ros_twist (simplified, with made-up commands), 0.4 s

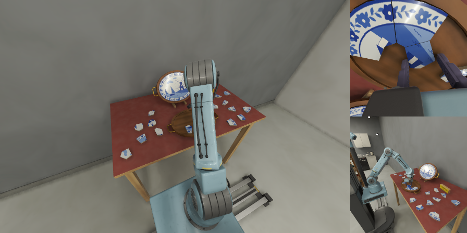R 482 -245 33, -1 0 -100, -80 60 1, 54. Base. Camera 16 152 625, 66 -29 -70, -40 -92 0

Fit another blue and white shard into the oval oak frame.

twist: {linear: {x: 0.014, y: 0.101, z: 0.046}, angular: {x: 0.00, y: 0.00, z: 0.23}}
gripper: {position: 0.062}
cmd_vel: {linear: {x: 0.000, y: 0.000}, angular: {z: 0.000}}
